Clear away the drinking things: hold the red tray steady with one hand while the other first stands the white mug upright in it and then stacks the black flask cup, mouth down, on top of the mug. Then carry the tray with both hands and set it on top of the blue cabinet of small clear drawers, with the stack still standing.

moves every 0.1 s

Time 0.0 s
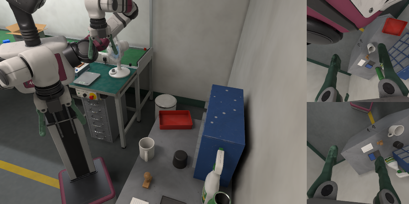C536 R429608363500600500590500544100e377572388 L442595465500600500590500544100e469557515

hold
R500501500 L500501500
R500506500e500506500 L500505500e500506500
R500512500e500512500 L500511500e499511500
R500516500e500517500 L500516500e499516501
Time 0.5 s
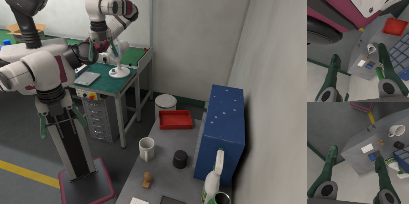C536 R429611363500600500590500544100e378575388 L442598465500600500590500544100e469560515

R500520500e500523498 L500521500e501521499
R499525500e500529497 L500525500e505525498
R500526500e500528498 L500526500e505525498
R500522500e500523499 L500522500e501522499
R499520500e500520500 L500520500e499520501
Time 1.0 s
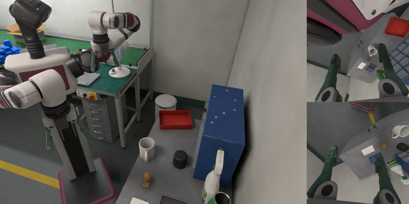C536 R429625363500600500590500544100e378588387 L442611465500600500590500544100e471573515

R499521501e500521500 L499521500e500521500
R499520501e500521500 L499520500e499520500
R499520500e500520500 L500520500e499520500
R500521499e500521500 L500520500e500521500
R500521500e500521500 L500521500e501521500
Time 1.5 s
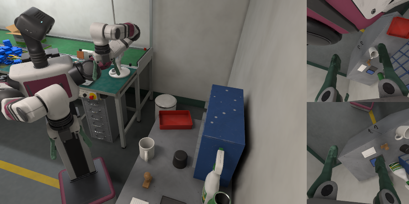C536 R429636363500600500590500544100e377600387 L442623465500600500590500544100e470584515

R500521500e500521500 L500521500e500521500
R499520500e500520500 L500520500e499520500
R499520500e500521500 L499520500e500521500
R500521501e500521500 L499521500e501521500
R500521501e500521500 L500520500e500521500
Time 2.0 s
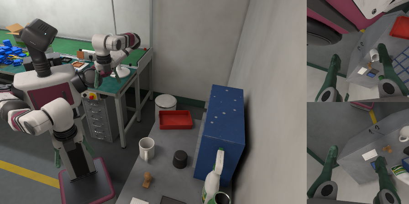C536 R429648364500600500590500544100e378612387 L441635465500600500590500544100e470596515

R500521500e500521500 L500521500e500521500
R499521500e500521500 L500521500e500521500
R499518500e500518501 L500518500e497519501
R499513500e500509504 L500513500e494514503
R500507500e500504503 L499508501e496509502
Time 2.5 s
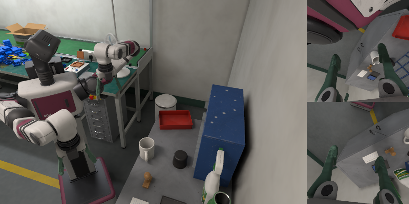C536 R429657363500600500590500544100e377621388 L442644465500600500590500544100e469606515

hold
hold
R500501500
hold
hold
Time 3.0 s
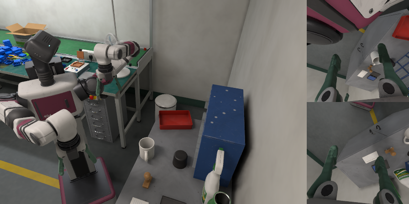C536 R429658363500600500590500544100e377622388 L442645465500600500590500544100e469607515

hold
L501500498499498500500
L505501494498493500500
L510502489497488501500
L515503484496482501500
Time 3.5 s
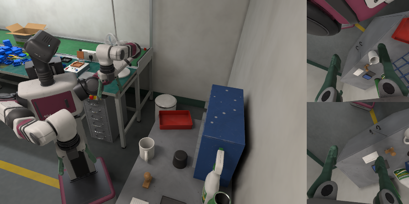C536 R429658364500600500590500544100e377622388 L445645462499600496583503556100e471609514

L520504480495476502500
L523506477493470503500
L526508474493465504500
L530511471493461506500
L532514470493458507500
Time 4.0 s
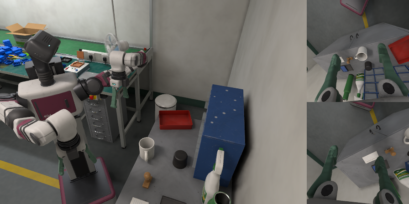C536 R429658364500600500590500544100e377622388 L459650448496599483532517593100e480619508

L534518470494454509500e517528486
L535522471496452510500e513531487
L535526473497452511500e511533487
L533529476498453511500e509533488
L531531480499454511500e507532489
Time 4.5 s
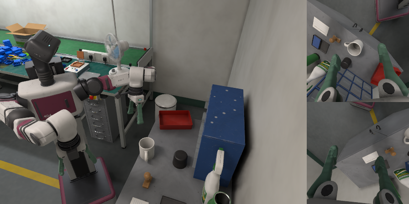C536 R429658363500600500590500544100e377622388 L478664433494597474444518581100e488637500

L528531484500457511500
L524531488501461510500
L520529491502466508500
L516526494502472506500
L511520496502478505500
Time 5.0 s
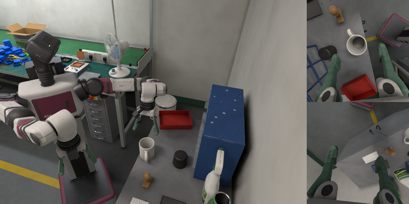C536 R429658363500600500590500544100e377621389 L489680428495596474404502529100e489651496

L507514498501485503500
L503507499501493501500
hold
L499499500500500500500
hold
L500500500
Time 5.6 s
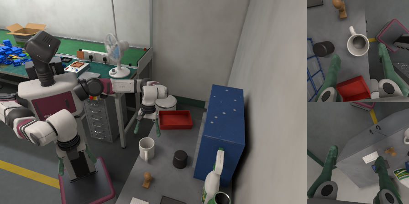C536 R429658363500600500590500544100e377621389 L490683427495597475402500520100e489654495

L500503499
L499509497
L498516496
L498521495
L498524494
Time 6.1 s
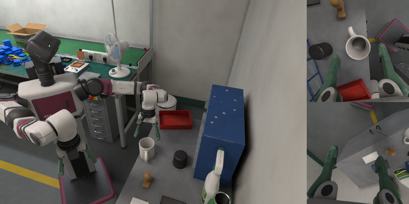C536 R429658364500600500590500544100e377621389 L490688426495597475402500520100e488659494

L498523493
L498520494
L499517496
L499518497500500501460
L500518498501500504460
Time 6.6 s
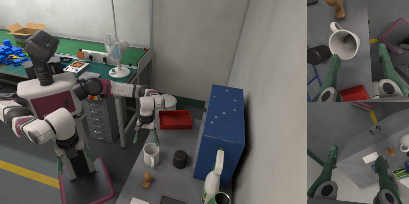C536 R428657364501600500590500544100e378621389 L489696423500596473402505519100e487665493

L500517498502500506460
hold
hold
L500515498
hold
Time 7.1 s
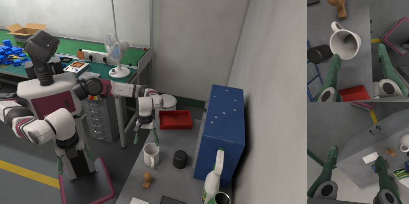C536 R428657364500600500590500544100e378622388 L490696423503596472402508519095e487665493

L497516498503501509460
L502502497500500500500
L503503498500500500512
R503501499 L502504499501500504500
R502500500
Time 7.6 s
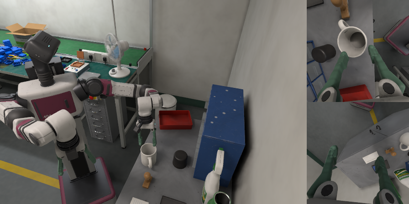C536 R428658364500600500590500544100e377622389 L491695422506596472402512519056e488664493

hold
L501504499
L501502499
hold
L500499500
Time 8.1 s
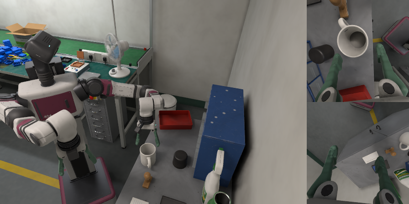C536 R429658363500600500590500544100e377621389 L491696422504596473402509518091e487664493

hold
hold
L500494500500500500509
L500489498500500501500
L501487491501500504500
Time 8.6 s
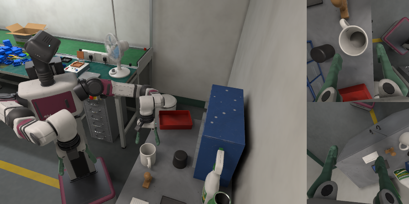C536 R429658364500600500590500544100e377621389 L491693422503596473402508518091e488663492

L502488485501501506500
L501492484501501506500
R500500500 L500497487501501505500
L500499493
hold
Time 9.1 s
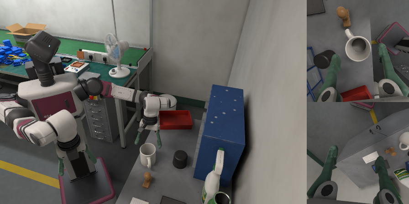C536 R429658363500600500590500544100e377621389 L492689416493596475402498520100e488666481

hold
hold
L500507498
L500514496
L499518495
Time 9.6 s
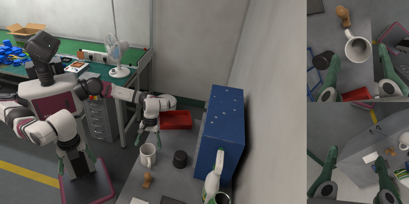C536 R429658364500600500590500544100e378621389 L492692415493596474402498520100e487668481

L499518495
L499516496
L499513497
L499507498
hold
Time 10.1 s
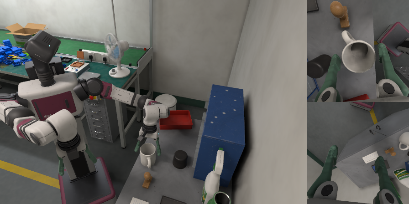C536 R429658364500600500590500544100e377621389 L491700413493596474402498520100e486673480

L500500500
L500500500500500500460
L500500500500500500460
L500500500500500500460
hold
L499500500500500500460
L499500501500500500460
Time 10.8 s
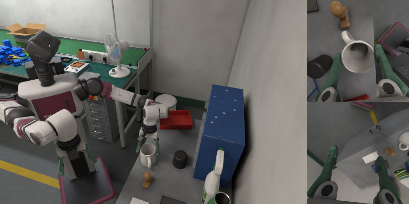C536 R429658364500600500590500544100e378621389 L491700413493596474402499520083e485673480

L500500501500500500490
L500500500500500500490
L500500500500500500490
hold
hold
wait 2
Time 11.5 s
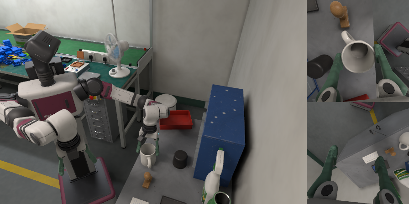C536 R429658364500600500590500544100e378621389 L491700413493596474402498520082e485673480

L501491499500499500500
L503484497500498500500
L511483489500493500500
R499500500 L520486481500488500500
L525492475500485500500
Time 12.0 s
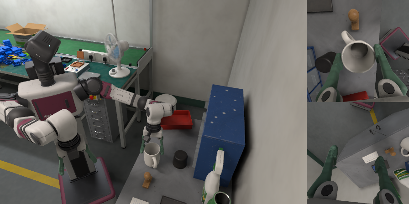C536 R429658364500600500590500544100e378621389 L498694407496597474400497507082e486669473

L528498473500483499500
L529501472500482499500
L528500473499482499500
L528499474499483498500
L527499475499484498500
